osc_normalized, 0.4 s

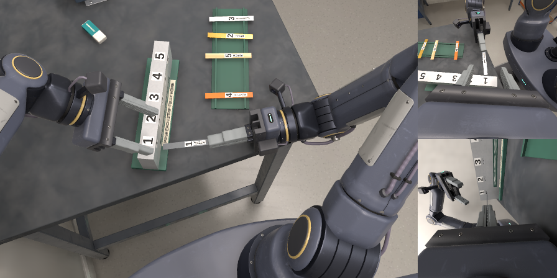R 325 -120 61, 21 97 -8, -3 -7 -100, 0. L 364 -10 140, -35 -66 -67, -88 47 0, 62. Camera 73 -10 844, 31 -12 -94, -40 -92 -1

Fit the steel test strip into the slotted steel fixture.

[0.026, 0.048, -0.002, 0.001, 0.002, 0.013, 1.00, 0.000, 0.000, 0.000, 0.000, 0.000, 0.000, -0.12]
